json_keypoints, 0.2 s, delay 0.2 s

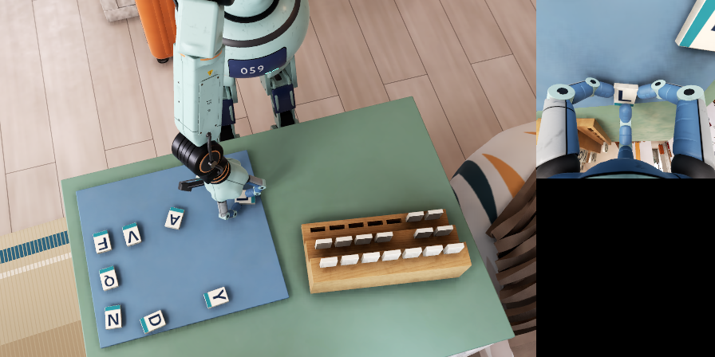R 417 -120 15, 6 30 -95, -78 61 14, 29, tips 0 -26 133, 20 14 133, -15 8 130. Base. Camera 939 -200 1291, -39 10 -91, 26 97 0
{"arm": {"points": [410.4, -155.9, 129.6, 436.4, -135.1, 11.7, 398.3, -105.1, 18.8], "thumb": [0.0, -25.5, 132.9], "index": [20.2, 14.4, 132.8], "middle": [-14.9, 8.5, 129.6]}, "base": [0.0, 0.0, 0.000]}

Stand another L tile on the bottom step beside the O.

{"arm": {"points": [410.1, -155.1, 149.5, 430.5, -129.6, 32.8, 403.9, -109.0, 37.6], "thumb": [0.0, -20.6, 130.7], "index": [16.2, 7.4, 129.6], "middle": [-15.0, 8.7, 129.5]}, "base": [-0.1, 0.1, 0.000]}
